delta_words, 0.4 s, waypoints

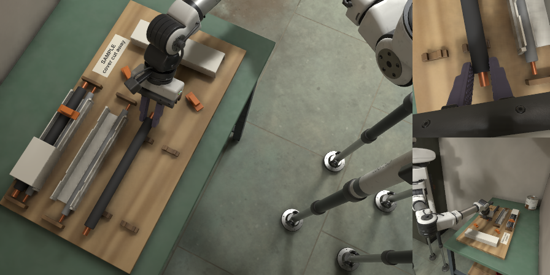R -134 903 325, -25 83 -50, -90 0 44, 22. Base. Camera 961, 0 96 29, 100 0 0

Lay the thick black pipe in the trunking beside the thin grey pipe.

R left 63 up 43 away 30 tipaway 1 tipright 1 close 22 B500500500
